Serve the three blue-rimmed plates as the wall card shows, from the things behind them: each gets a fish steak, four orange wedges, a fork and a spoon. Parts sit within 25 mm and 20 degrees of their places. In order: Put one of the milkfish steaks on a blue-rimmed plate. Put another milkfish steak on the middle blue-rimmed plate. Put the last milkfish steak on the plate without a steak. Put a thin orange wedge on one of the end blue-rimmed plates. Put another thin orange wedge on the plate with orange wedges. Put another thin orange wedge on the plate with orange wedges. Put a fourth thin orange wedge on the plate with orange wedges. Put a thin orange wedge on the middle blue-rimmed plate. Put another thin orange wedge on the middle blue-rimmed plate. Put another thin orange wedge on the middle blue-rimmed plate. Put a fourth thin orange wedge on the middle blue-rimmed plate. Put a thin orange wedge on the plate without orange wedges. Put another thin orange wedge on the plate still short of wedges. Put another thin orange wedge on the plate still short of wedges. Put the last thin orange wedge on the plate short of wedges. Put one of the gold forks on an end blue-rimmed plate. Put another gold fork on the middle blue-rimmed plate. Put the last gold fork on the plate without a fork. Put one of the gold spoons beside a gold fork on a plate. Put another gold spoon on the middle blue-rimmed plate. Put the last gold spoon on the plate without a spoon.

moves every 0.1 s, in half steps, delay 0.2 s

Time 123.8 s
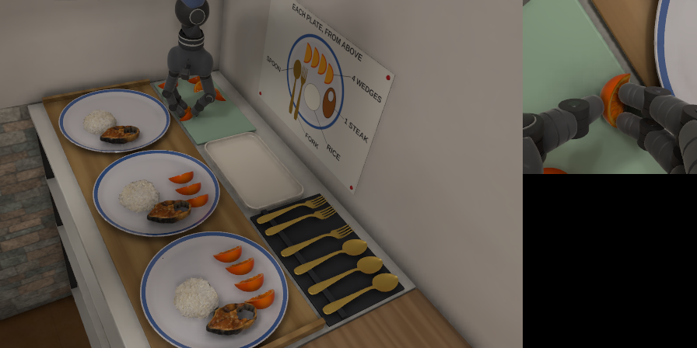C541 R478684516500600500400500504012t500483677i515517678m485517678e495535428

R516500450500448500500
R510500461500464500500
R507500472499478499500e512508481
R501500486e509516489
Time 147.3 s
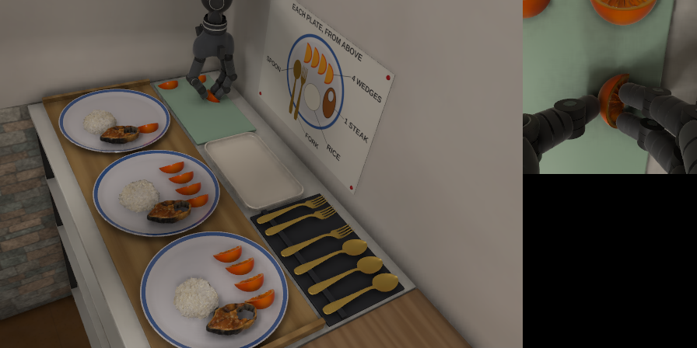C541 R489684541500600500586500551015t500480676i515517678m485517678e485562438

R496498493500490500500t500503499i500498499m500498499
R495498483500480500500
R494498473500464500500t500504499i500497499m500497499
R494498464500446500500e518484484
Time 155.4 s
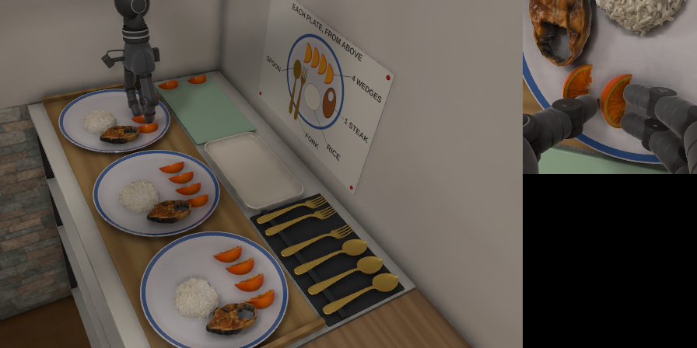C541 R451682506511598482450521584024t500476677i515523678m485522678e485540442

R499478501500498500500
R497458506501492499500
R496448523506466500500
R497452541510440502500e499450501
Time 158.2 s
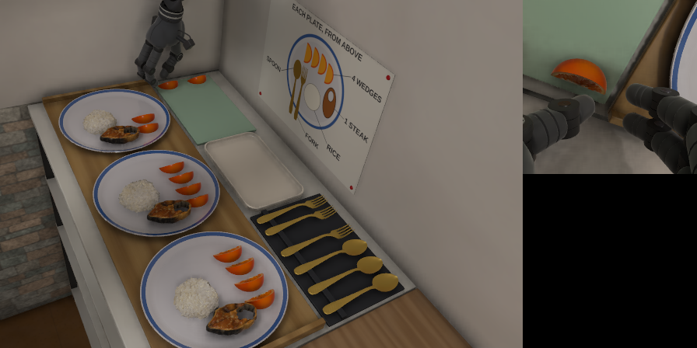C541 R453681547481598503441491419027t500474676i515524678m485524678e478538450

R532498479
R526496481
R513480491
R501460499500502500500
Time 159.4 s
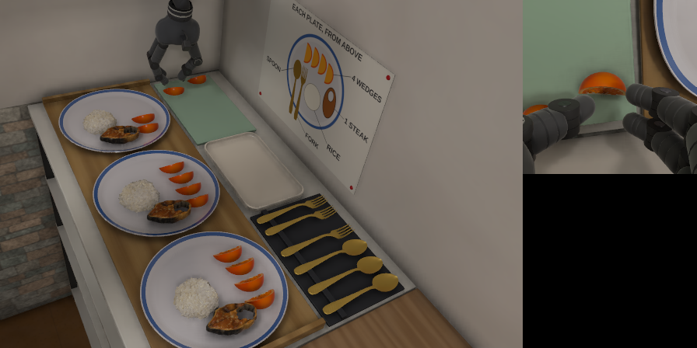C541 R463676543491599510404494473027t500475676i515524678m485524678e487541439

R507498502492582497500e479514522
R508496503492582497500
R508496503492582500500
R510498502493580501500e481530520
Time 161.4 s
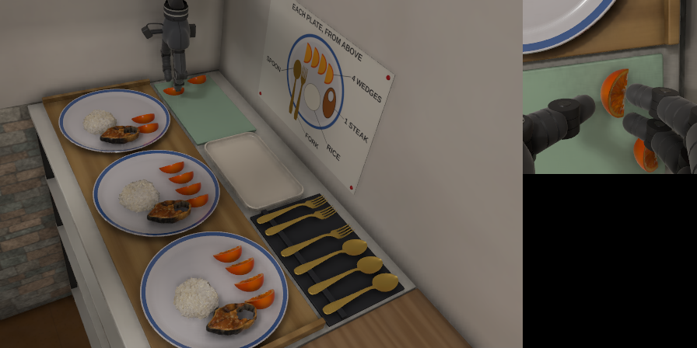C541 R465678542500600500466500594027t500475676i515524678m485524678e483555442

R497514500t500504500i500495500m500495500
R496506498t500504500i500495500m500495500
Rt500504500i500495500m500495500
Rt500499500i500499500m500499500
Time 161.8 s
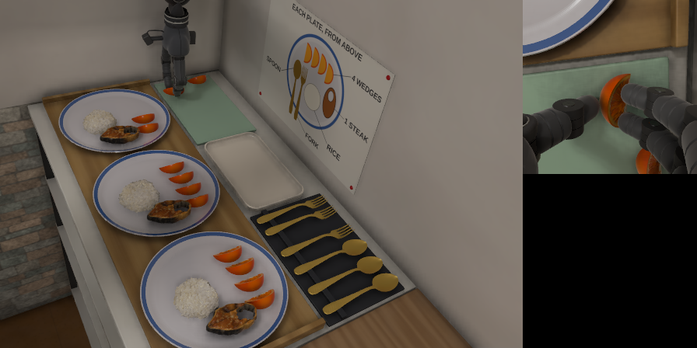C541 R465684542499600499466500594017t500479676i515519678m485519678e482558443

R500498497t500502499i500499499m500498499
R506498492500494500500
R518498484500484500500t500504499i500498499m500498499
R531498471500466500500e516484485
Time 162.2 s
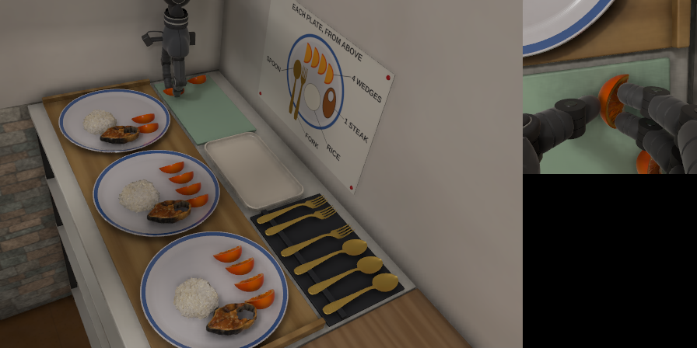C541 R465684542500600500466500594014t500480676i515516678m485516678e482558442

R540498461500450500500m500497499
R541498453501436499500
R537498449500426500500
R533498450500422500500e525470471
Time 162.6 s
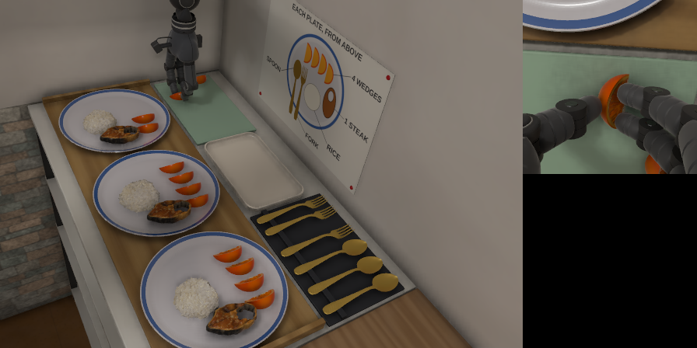C541 R472684536500600500444500583013t500481676i515516678m485516678e486555438

R527498450500420500500e524470473
R522498447499420499500e521472475
R519498444499420499500e521472473
R515498440500420500500e522466471
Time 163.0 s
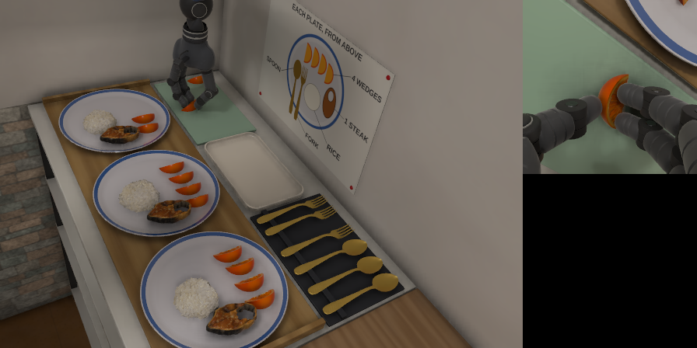C541 R479684525500600500408500538012t500481676i515516678m485516678e493547430

R511500435499422501500
R505498432499432499500
R501498434499444499500
R498498448500460500500
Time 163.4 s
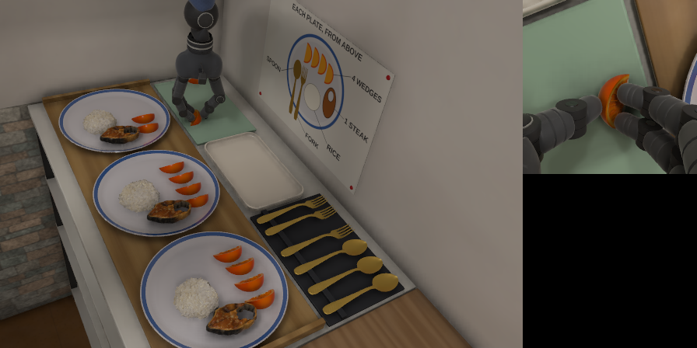C541 R483684512500600500402500479012t500481676i515516678m485515678e499539422

R496498466500478500500
R498498483500492500500
hold
hold
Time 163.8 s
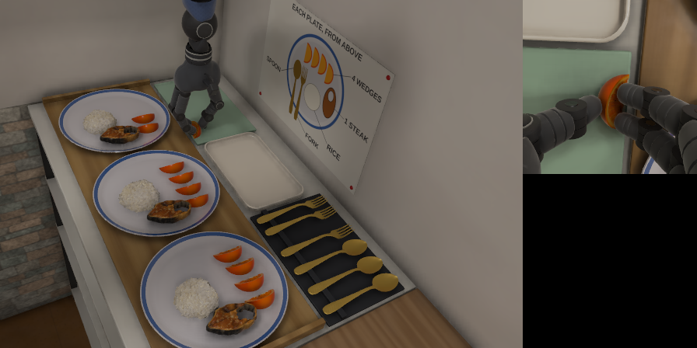C541 R483684501500600500414500450012t500481676i515516678m485515678e503535414

R497498503499500499500
hold
R496498501
R493500498507502490500t500500499i500501500m500501500e506512492
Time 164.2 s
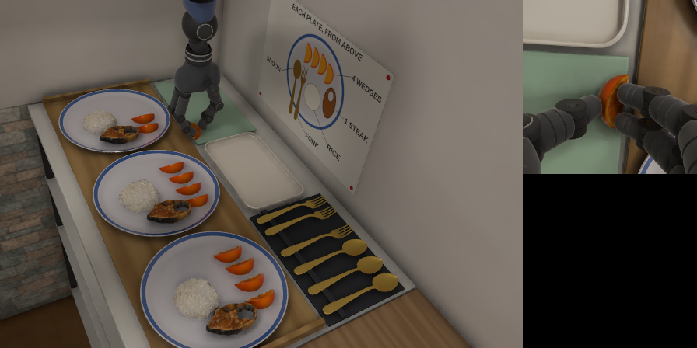C541 R483684500500600500414500448012t500481676i515516678m485515678e503535414

R492500497512502481500t500496500i500505500m500505500e509526481
R489502494514502476500t500494500i500508500m500508500e508522485
R487502495514500476500i500507501m500508501e503514494
R490498498509500483500e500510500
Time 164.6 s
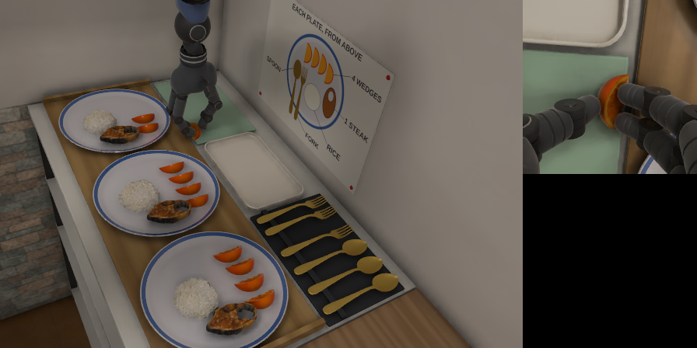C541 R483684500507600504415508449015t500479676i515517677m485517678e504537412

Ri500504501e500504503
Ri500504501m500505501
Ri500505501m500506501
R496500501t500504500i500499501m500499501
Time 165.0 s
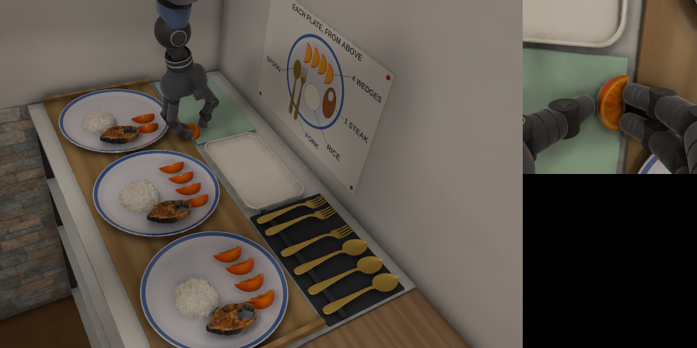C541 R482684500518598510416521449024t500475676i515521677m485521677e505537411

Rt500505500i500497501m500497501
R494500503
Rt500505500i500496500m500496500
Rt500500501i500495500m500496500
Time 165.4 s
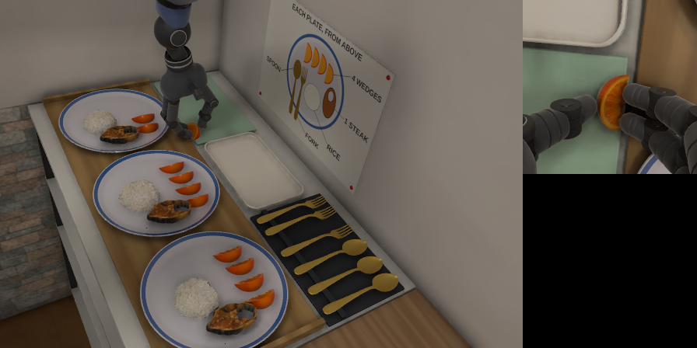C541 R482684499518598510416521449020t500477676i515521678m485520678e504537412

R499498501t500501500i500499500m500499500
R499496501t500504498i500498499m500498499
R499490501t500506497
R497480500t500507498i500496499m500496499
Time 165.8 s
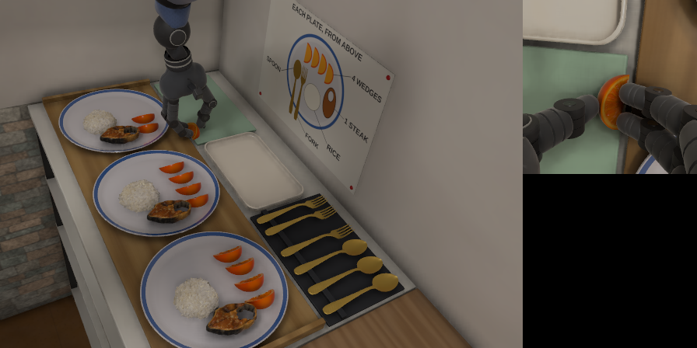C541 R481684500518598510416521449017t500478677i515518678m485518678e504537412

R497464500t500505499
R497454500
R497466500i500495498m500495498
R497488500500500500500
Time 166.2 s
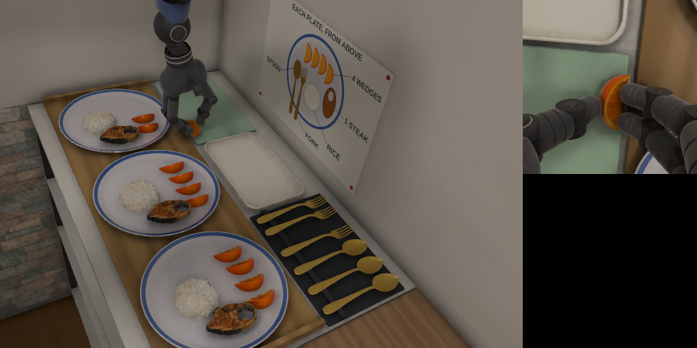C541 R481681500518598510416521450015t500481676i515519678m485519678e505535411

hold
hold
hold
hold
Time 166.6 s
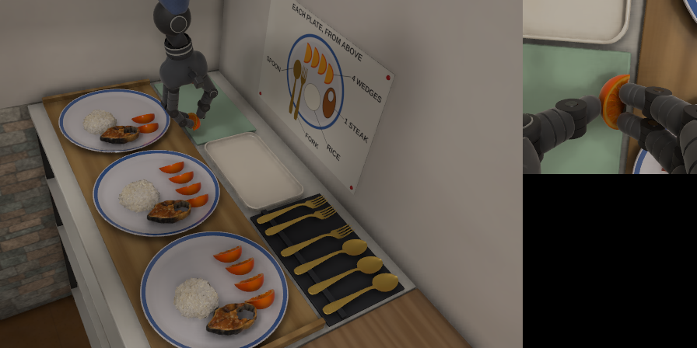C541 R481677500518598510416521450015t500481677i515518678m485518678e505533410

R490482501500510500500
R480468508500522500500
R460468515500546500500
R442478523500568503500e468510562
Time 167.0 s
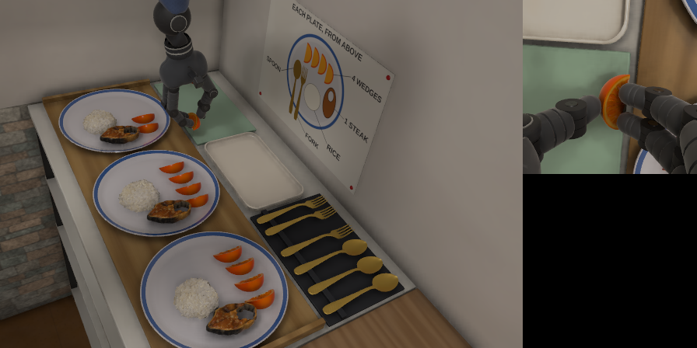C541 R481676500518598510415521452015t500481677i515518678m485518678e505533410

R434488529500580503500e459518576
R432494530499584501500e456528576
R430498527499586501500e456534568
R430498527500588503500e459538559
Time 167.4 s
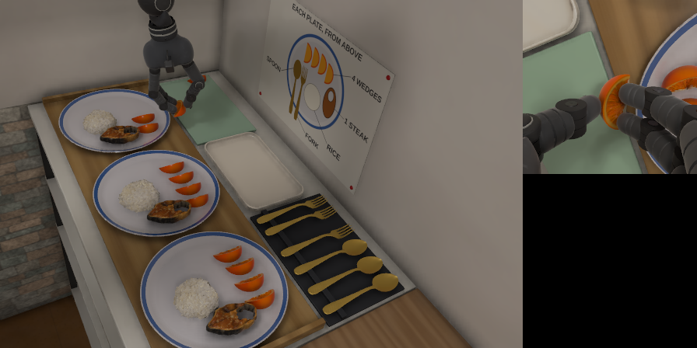C541 R471671505519598502402519495015t500481677i515518678m485518678e499534421

R432500527500586503500e452502566
R435512524501580501500e449482569
R445518523503568500500e461504549
R455538517501554501500e470530536
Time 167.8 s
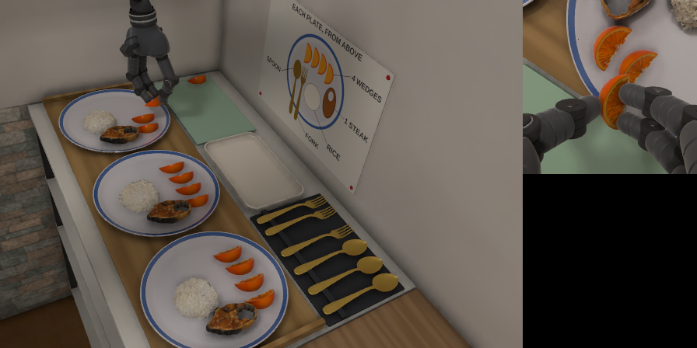C541 R456672510514599490419517556015t500481677i515518678m485518678e490538436

R474544507500532503500e476518525
R490538504501512501500e484512518
R497520500
hold
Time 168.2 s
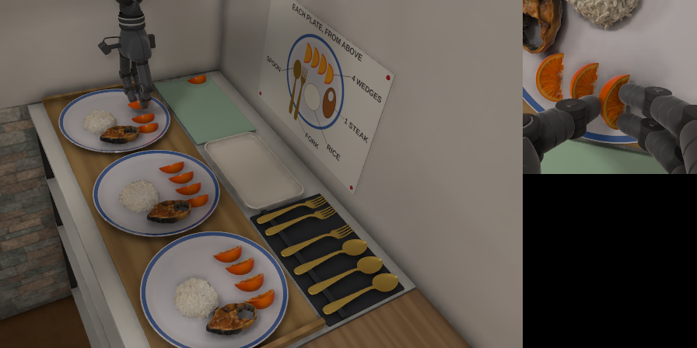C541 R447679514509599486447517583015t500481677i515518678m485518678e482539445

hold
hold
Rt500504499i500498500m500496499
R497496500t500501500i500499500m500499500
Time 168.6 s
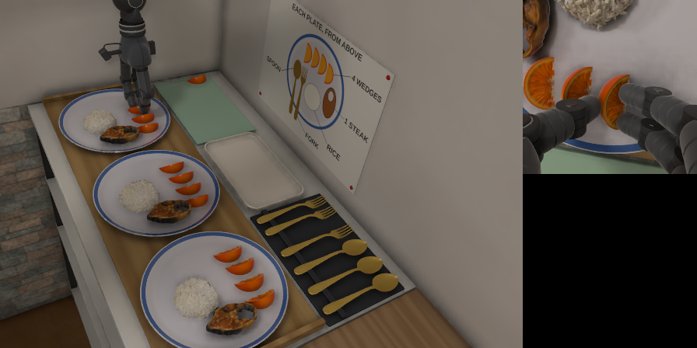C541 R447682515508599486448516584015t500481677i515518678m485518678e482540445

Rt500499500i500501500m500501500
Rt500498500i500502500m500502500
Rt500497500i500503500m500503500
Rt500496500i500505500m500505500
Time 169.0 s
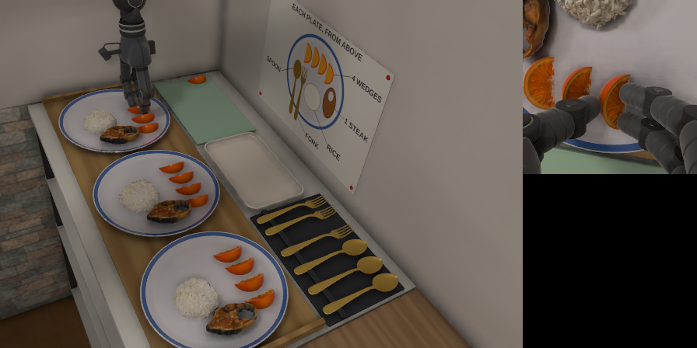C541 R447682515508599486448516584016t500480677i515518678m485519678e482540445

Rt500496500
hold
R497494500t500497500i500503500m500503500
R499478501500498500500t500491500i500510500m500509500
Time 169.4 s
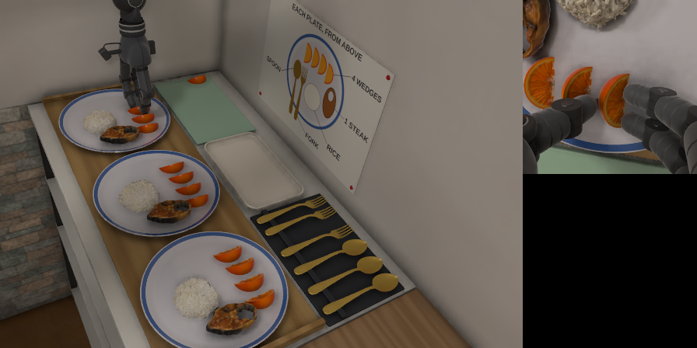C541 R447682515508599486448516584024t500476677i515523678m485523678e482540445

R501460507501492499500
R514450530506468500500
R528452556510442502500e497454503
R537468572514426503500e500460497
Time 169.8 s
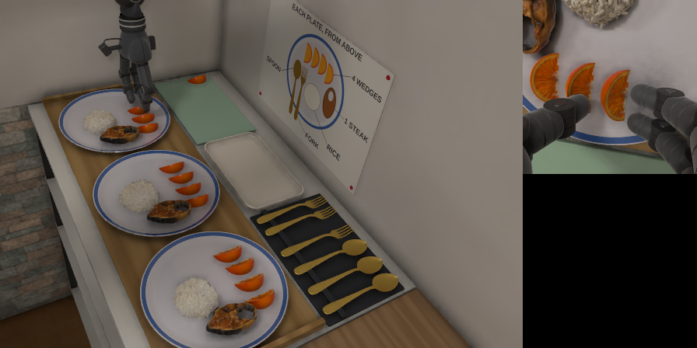C541 R447678515509599487446516583039t500468677i515530678m485530678e482537445

R541484579515418505500e501470499
R544494580515416508500e497474503
R545494581515418510500e494478505
R544502577514418512500
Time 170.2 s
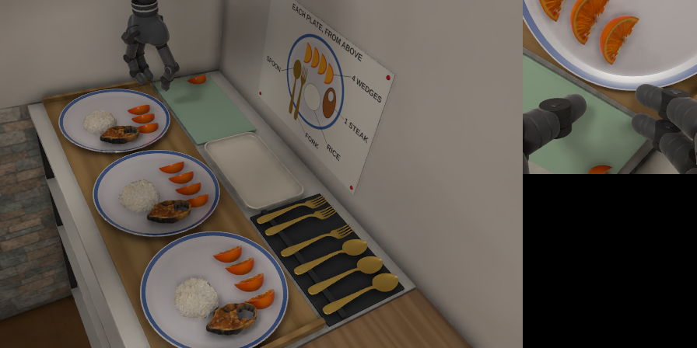C541 R455672530509600501411508545044t500466677i515533678m485533678e482528444

R542498578512418513500
R541500577509422513500
R537510572507428513500
R525520553504446510500
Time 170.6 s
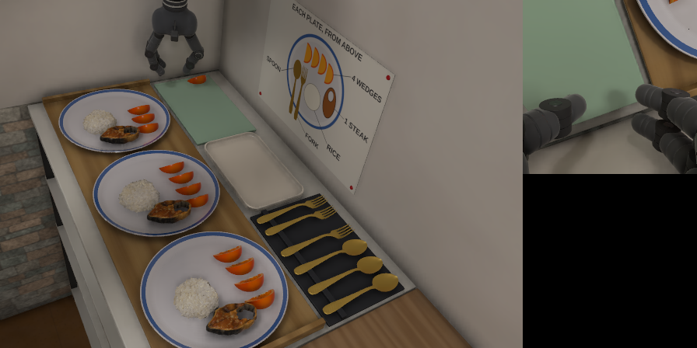C541 R465671548496599511401497485044t500466677i515533678m485533678e480525447

R512528530504470504500e473556530
R504522510504488502500e490544510
Re496524504
hold
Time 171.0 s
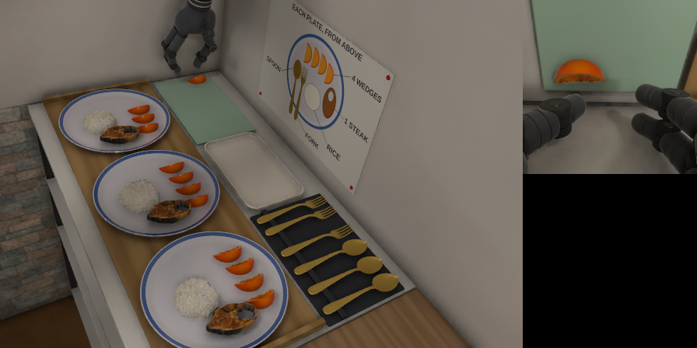C541 R471676560483598509416491447044t500466677i515533678m485533678e472533455

hold
R490516498499500499500e488536508
R489524497e493548504
R495530488e500550497
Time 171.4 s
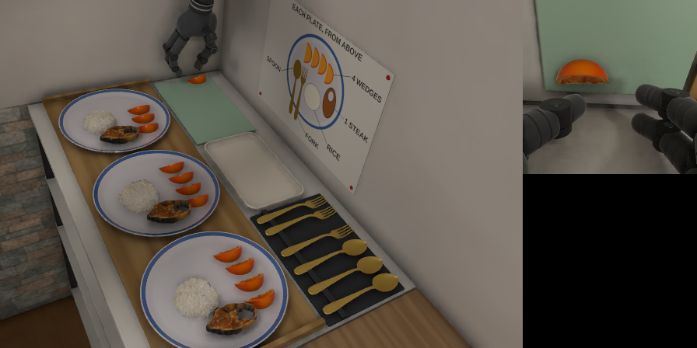C541 R471677560483598510417491446044t500466677i515533678m485533678e472535455

R505524482e509544492
R513514469e518528484
R518502464
R518500464t500499500
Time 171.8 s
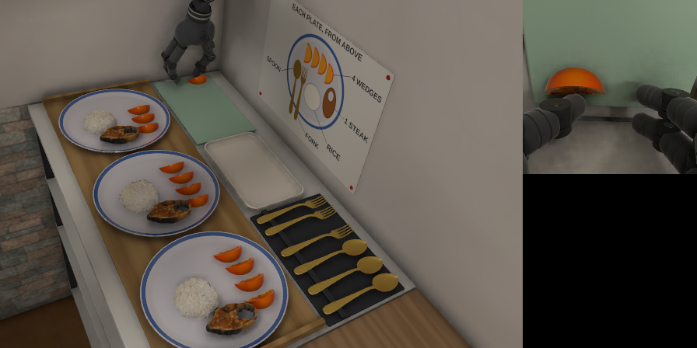C541 R471683558483598509417491445044t500466677i515533678m485533678e474542453

R514496471t500498500
R506480486
R499462499499506499500
R500460503497528497500
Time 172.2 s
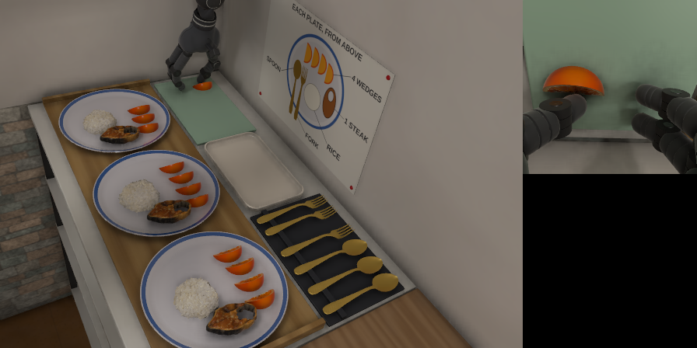C541 R475684551484598510417492445044t500466677i515533678m485533678e480542447

R506470500496552496500
R510484499493568495500t500501500
R513492499492576494500
R511498500490578495500e485530514
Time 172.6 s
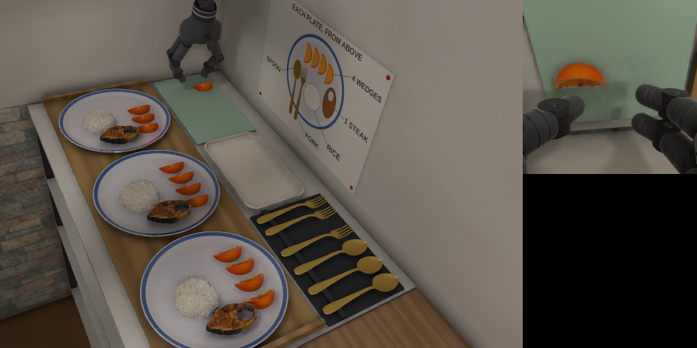C541 R476677552488599511407493464045t500465677i515533678m485533678e483539444

R513496502490578495500e479528519
R511498500489578497500e472530523
R513498499490578498500e472530526
R517494501492578500500e471522530
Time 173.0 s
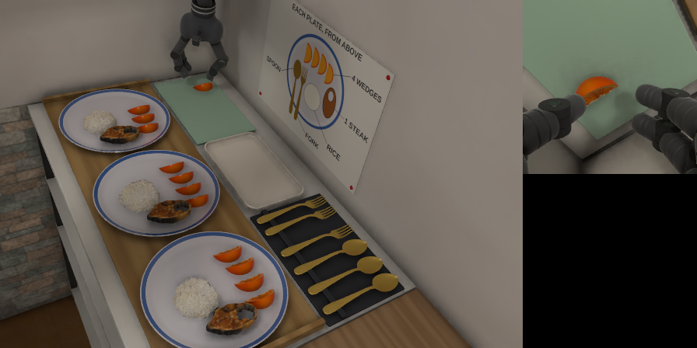C541 R480676552497600509403495522045t500466677i515533678m485533678e482543445

R513498499490572501500e463524534
R510506499493554501500
R504514499496532501500
R499510499497514500500
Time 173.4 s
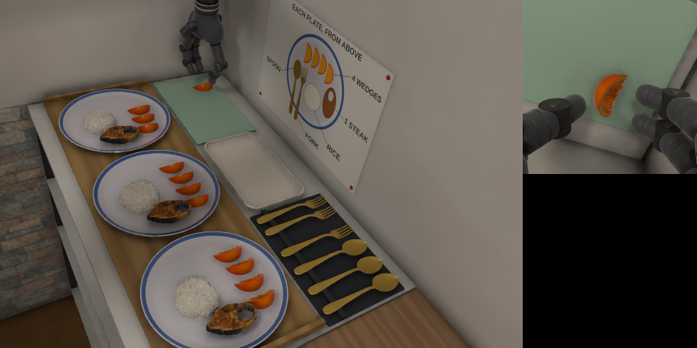C541 R484676552500600502431498572044t500466677i515533678m485533678e477547449

R496500498499504499500
hold
R499496499
Rt500504500i500496500m500495500
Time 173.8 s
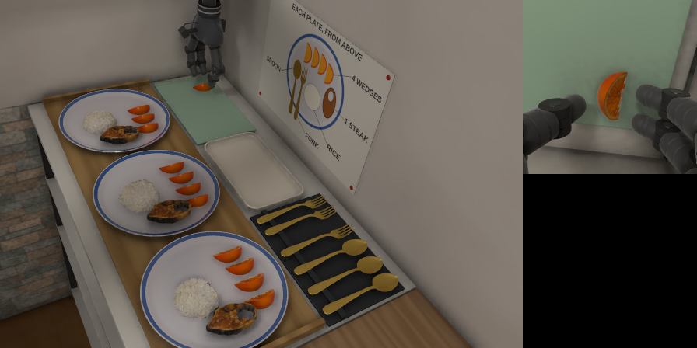C541 R484679552500600500443500582044t500466677i515533678m485533678e475551451

R500498497500504500500t500505500i500495500m500494500
R502496496500510500500t500505500i500495500
R502494496500512500500t500505500i500495500m500495500
R499494496501512499500t500501500i500499500m500499500
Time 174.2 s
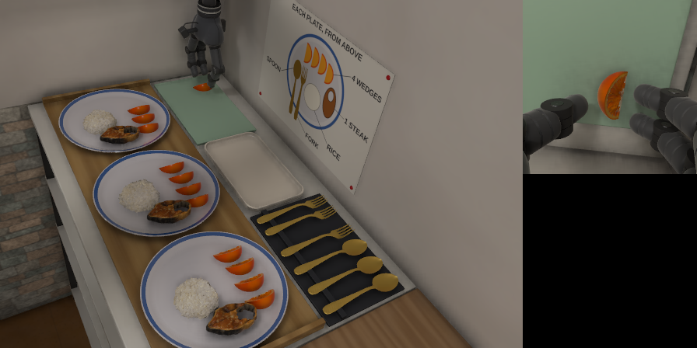C541 R485679552500600500444500583038t500469677i515530678m485529678e475551451

R497496497t500504499i500497499m500496499
R496496498500502500500t500502500i500497500m500498500
Rt500503499m500497499
Rt500505499i500496499m500496499
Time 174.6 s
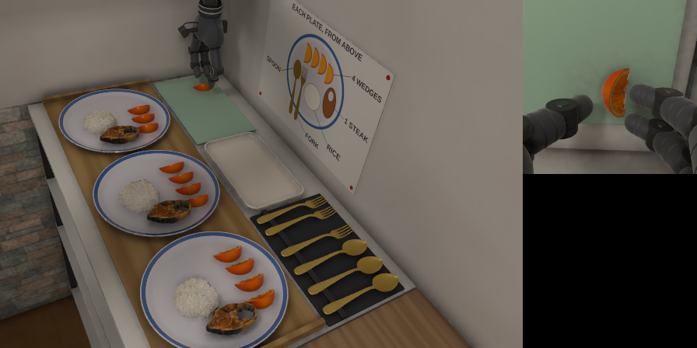C541 R485678551500600501450500587031t500473676i515527678m485525678e476551450

R497500500t500503500i500497500m500496500
R496512498t500503501i500496500m500496501
R496522498499500499500t500503501i500497501m500497501
R496522498t500504500i500496500m500495500
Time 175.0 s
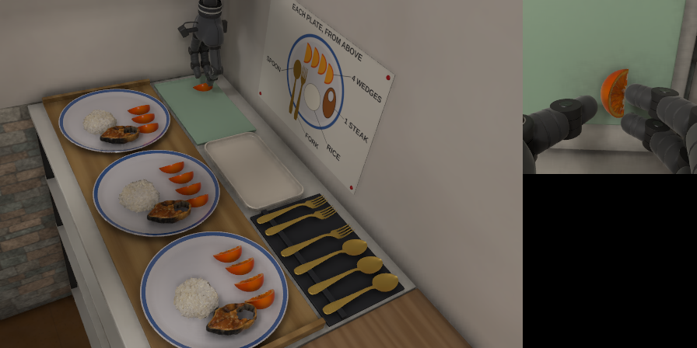C541 R485679551500600500450500587022t500478676i515523677m485521677e476551450

R496516498500500500500t500505500i500495500m500494500
Rt500505500i500495500m500495500
R497500497t500501500i500495500m500498500
Rt500499500i500495500m500500499
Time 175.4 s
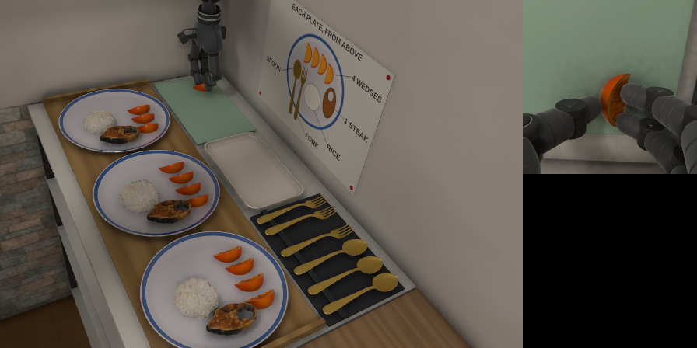C541 R485684551500600500450500587013t500481676i515518678m485516678e474555451

R497500497t500503499i500498499m500496499
R498500489500496500500m500496499
R498500474500488500500t500505499
R498500453499472499500
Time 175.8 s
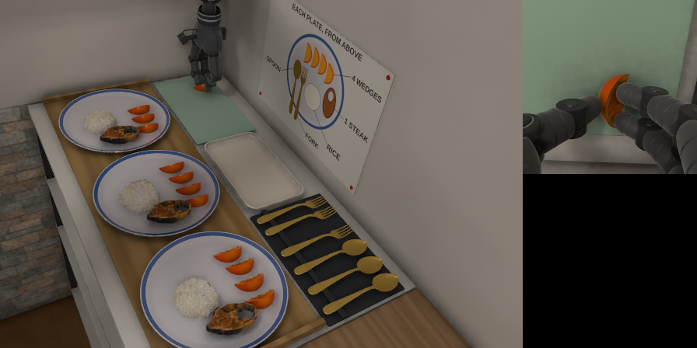C541 R485683551500600500450500587012t500481677i515515678m485515678e474555451

R495500436499456499500
R497500426500442500500e547470454
R497500423499430501500e541468459
R497500426499426501500e537472460
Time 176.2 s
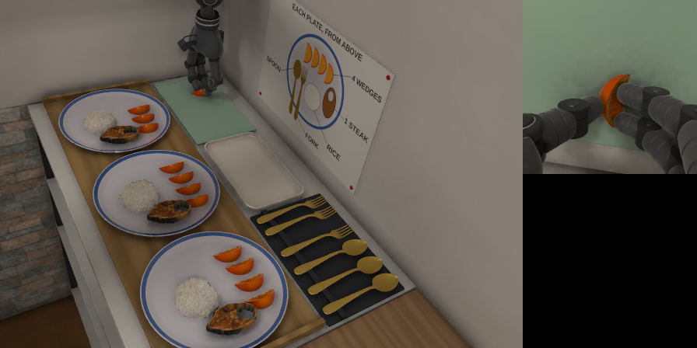C541 R485683543501600500434500575011t500482677i515516678m485515678e482552443

R496500430499426501500e533474462
R496500430497424500500e525468468
R497500429497424500500
R496500428497426500500
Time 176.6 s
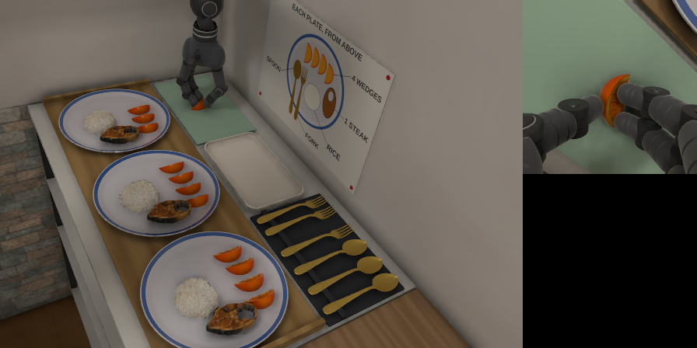C541 R484683528500600501405500531011t500482677i515516678m485515678e492543433

R494502423499428501500
R496502425500436500500e532492452
R497500432500448500500e530504450
R496500449497464500500e518506470
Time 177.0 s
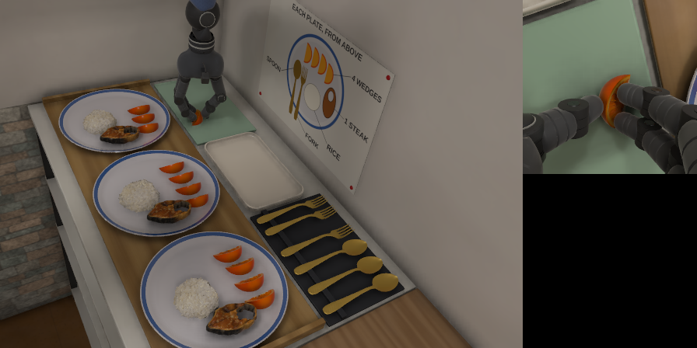C541 R484683512500600500403500476011t500482677i515516678m485515678e498535424

R494502467497480500500e508502488
R495500486
R497500494500498500500
hold
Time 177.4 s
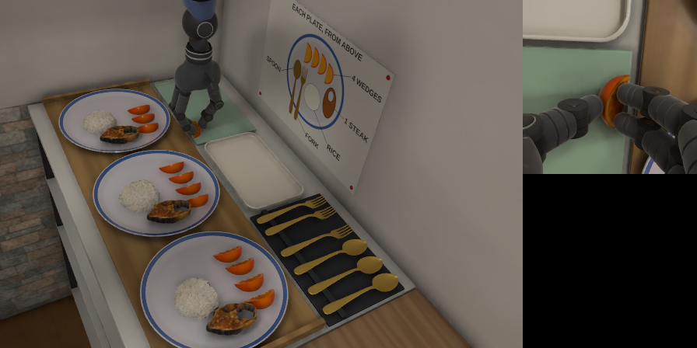C541 R483683501500600500414500450011t500482677i515516678m485515678e502534416

hold
R493502495506500489500m500497499e506522492
R489504494511500479500t500501499i500501500m500500499e509530481
R488506492515500475500t500496499i500505500m500505500e506524486
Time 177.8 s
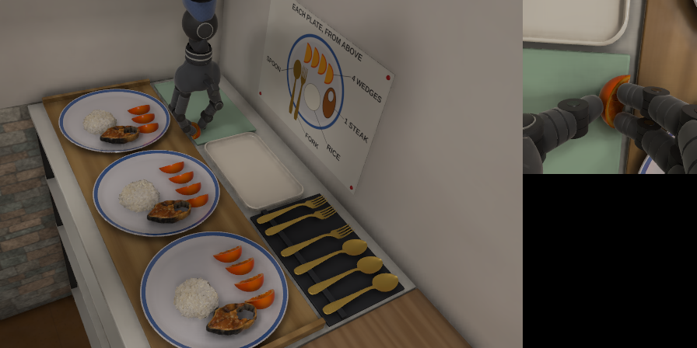C541 R483683501500600500414500449011t500482677i515516678m485515678e503534415

R488508492514500476500t500494499i500508500m500509500e503514494
R490504495508500485500t500495499i500508501m500509501
Rm500507501
Ri500506501m500508501
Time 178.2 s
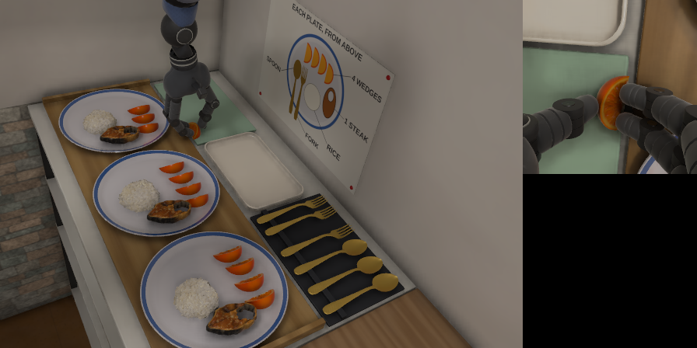C541 R482684500515598509416518449019t500477677i515520677m485518678e504537412

R496500498501500499500i500506501m500508501
Ri500507502m500509502
hold
Rt500504500i500501502m500502502
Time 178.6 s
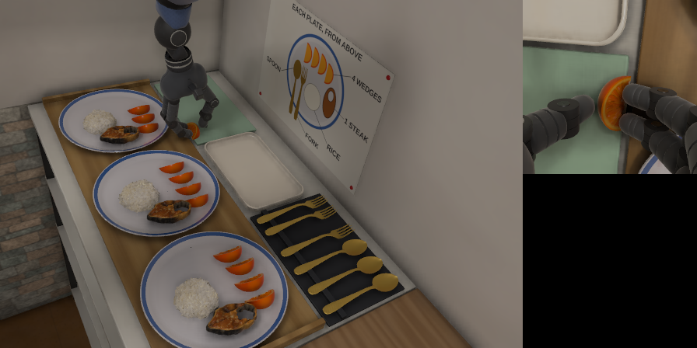C541 R482684500518598510416521450024t500474676i515521677m485521677e504537412

Ri500498501m500499501
Rt500505500i500497501m500498501
R497500500t500505500i500497501m500497501
R499500501i500497501m500497501
